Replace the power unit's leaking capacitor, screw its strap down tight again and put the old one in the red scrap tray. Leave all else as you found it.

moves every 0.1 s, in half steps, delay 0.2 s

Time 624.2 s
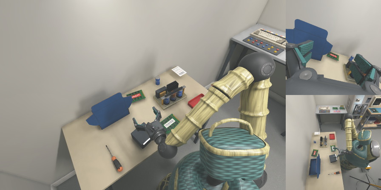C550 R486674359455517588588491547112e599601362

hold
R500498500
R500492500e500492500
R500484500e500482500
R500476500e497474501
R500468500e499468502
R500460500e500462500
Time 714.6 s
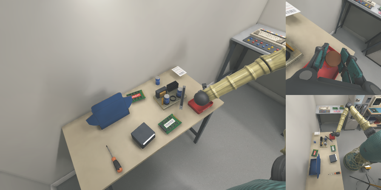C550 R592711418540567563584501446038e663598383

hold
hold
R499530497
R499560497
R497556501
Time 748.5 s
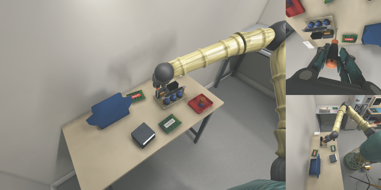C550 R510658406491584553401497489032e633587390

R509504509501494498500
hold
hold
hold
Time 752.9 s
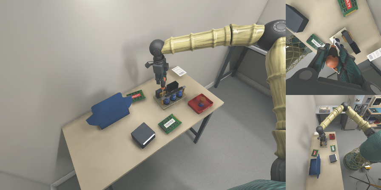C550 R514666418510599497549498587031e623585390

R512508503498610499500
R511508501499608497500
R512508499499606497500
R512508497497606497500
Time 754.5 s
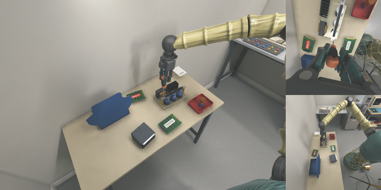C550 R520663418492599492553498415031e633572383

R490500502502394501500
R489498499502394501500
R488498497500394500500
R489498495500392500500
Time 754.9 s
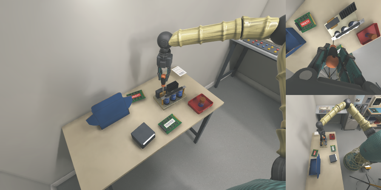C550 R518661420499599490597498477031e629578386

R490500493502390501500
R491500491502390501500
R492498490500390500500e494520508
R494498489500390500500e500522509
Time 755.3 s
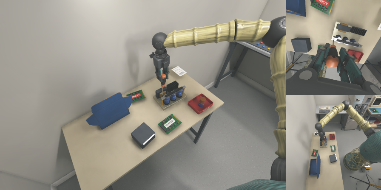C550 R515661419507599493583498556031e625582389

R496500489500390500500
R499500488500390500500
R501500487500392500500
R505498489501392503500
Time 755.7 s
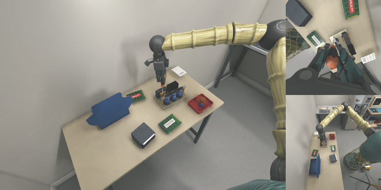C550 R514660417510599500514498599031e624585390

R507498490501390503500
R509498491500392500500
R508498493501394498500
R509500495500396500500
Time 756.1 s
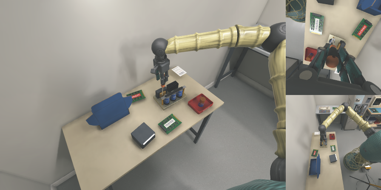C550 R515661415506600508437498577031e630589391

R510500498500400500500e536530503
R511498501502400501500
R510498502500402500500
R506500501500414500500
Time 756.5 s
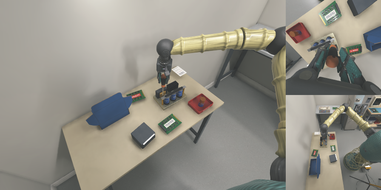C550 R517660414499600510400498509031e637594391

R503500499500448500500
hold
hold
R498500499503500499500
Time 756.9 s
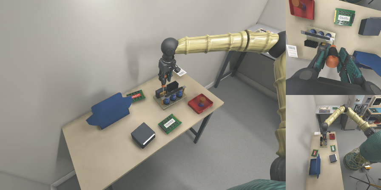C550 R519661415493600507412497452031e641598391

R498508499504498500500
R496516500504496500500
R497522503503496499500
R497522503502496501500
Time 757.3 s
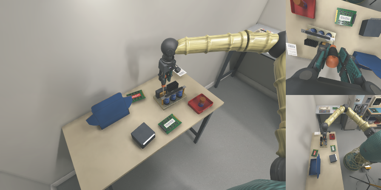C550 R518661415493599508413498451031e641598392

R499522502
R500520500500506500500
R496512498498542499500
R491510496498578499500e474490503
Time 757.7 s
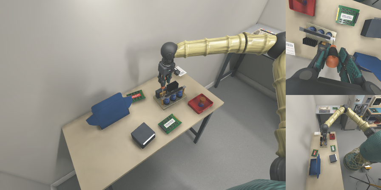C550 R518666415493599510414499448031e641599392

R490510498498596499500e468488503
R489510499497600501500e466486502
R491510500497600501500
R491510500497602501500
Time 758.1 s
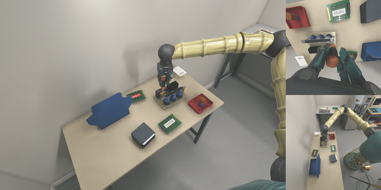C550 R517667415499599512400499495031e636597392

R492510503497604503500
R493510506497606501500
R494510508497608503500
R495510506497612501500e479496502
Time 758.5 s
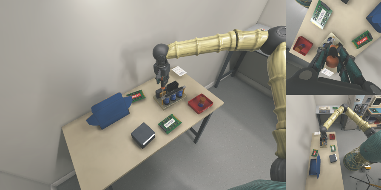C550 R515667415507599510424498565031e629592392

R497510507497614501500
R498510508499616502500
R503510508499616502500
R506510507499614502500
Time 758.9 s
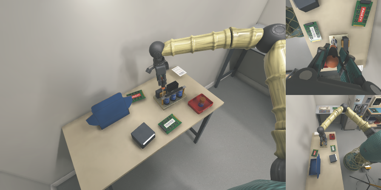C550 R514667417511599502497499600031e624590392

R506510507499614502500
R506510505497614501500
R507510503497612501500e520496496
R508510502500610500500e522494495
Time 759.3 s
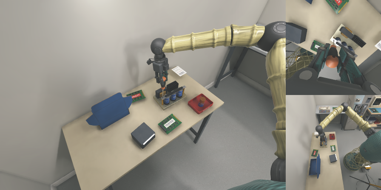C550 R515667419508599493574499568031e624587391

R509510500500608500500
R508510497498608499500
R507510494498606499500
R507510494498604499500
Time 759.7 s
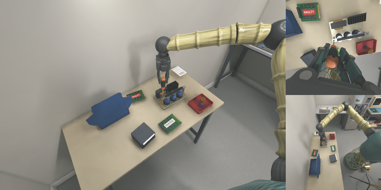C550 R517667420500600490600500492031e629584389

R505510494498600499500
R504510491496598498500
R504510491496600498500
R502510490496590498500e496470485
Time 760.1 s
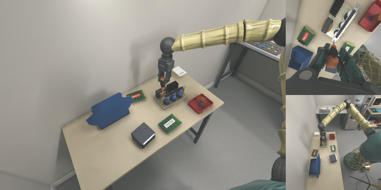C550 R518667419492600494566501424031e633578385

R501510494496554498500
R502506496
R501496498495504497500
R501482498495492497500
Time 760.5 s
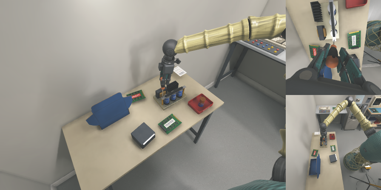C550 R519667418489599501511502401031e634571382

R498470499496456498500
R497468503500420500500
R497482507502404501500
R496494509499402502500
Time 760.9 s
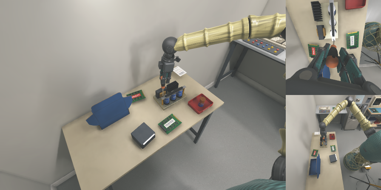C550 R519664418490599497524499403031e634572382

R493500506499400502500
R492498503499400502500
R491498500500400500500
R489498499502398501500
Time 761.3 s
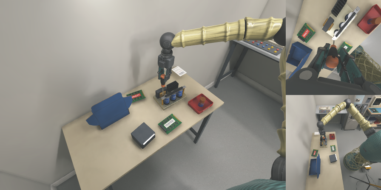C550 R518661420494599490583499445031e633579386

R489500499502396501500e478524514
R490500498500392500500
R491500496500390500500
R490498493500390500500
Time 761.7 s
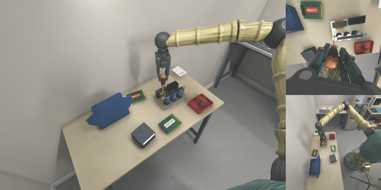C550 R516661420503599489598499518031e628584389

R493500490500390500500
R496498489502390501500
R498498490501390503500
R500500491500392500500
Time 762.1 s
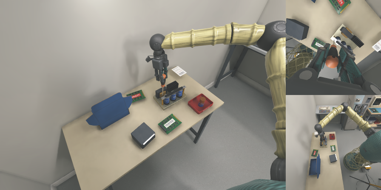C550 R514661419511599494552499585031e623587391

R501500489500392500500e514518504
R502498490500390500500e520520505
R504498491500388500500e525518503
R508498493500390500500e528516502
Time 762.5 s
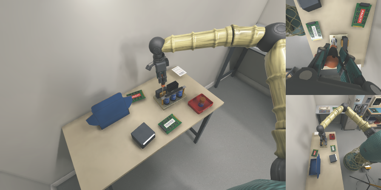C550 R514661417511599504473499596031e625589392

R508500493500394500500e532520502
R506500496500396500500
R508500497500398500500
R509498500502404501500
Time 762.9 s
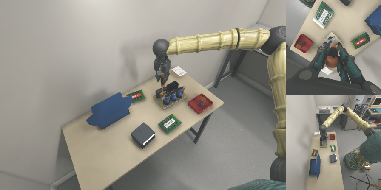C550 R516661416505599510410500544031e632593392

R505498498502438501500
R501498498500476500500
hold
R498498499501500498500
